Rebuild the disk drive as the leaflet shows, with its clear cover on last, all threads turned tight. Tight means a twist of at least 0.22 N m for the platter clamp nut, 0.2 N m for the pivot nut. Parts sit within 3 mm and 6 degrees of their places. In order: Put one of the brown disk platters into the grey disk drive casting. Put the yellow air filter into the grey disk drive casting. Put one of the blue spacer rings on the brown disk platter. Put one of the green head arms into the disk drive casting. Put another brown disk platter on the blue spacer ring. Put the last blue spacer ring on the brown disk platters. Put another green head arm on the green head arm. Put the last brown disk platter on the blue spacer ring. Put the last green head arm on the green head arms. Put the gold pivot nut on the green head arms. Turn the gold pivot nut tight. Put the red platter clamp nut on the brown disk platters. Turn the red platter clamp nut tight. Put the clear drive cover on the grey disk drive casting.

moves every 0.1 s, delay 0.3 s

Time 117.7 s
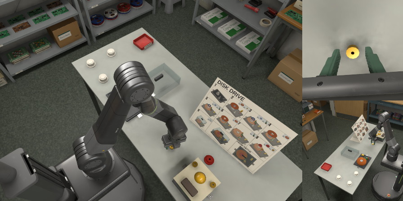C558 R532774348500600500595500531048e492633348

R499499500500500499465
hold
hold
hold
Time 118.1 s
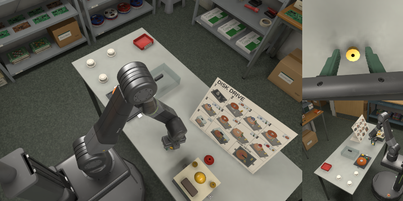C558 R532775348500600500595500531048e492633348

hold
hold
hold
hold
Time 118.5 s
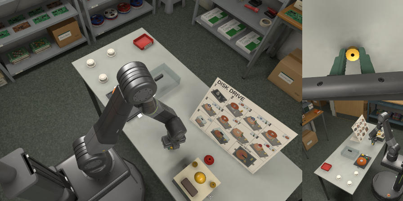C558 R532775348500600500595500531023e492633348

R498487501500499500500
R494474504500496500500
R480466512500485500500
R466464521500472500500
R459467528500461500500
R458472530500454501500
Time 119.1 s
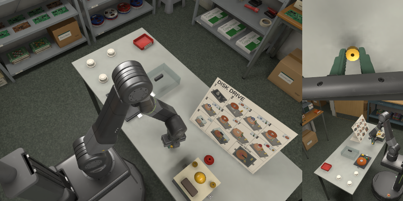C558 R530768349500600500593500536024e482627346

R458477532500451501500
R458480534501450501500
R458482536501450501500
R458484537500451501500
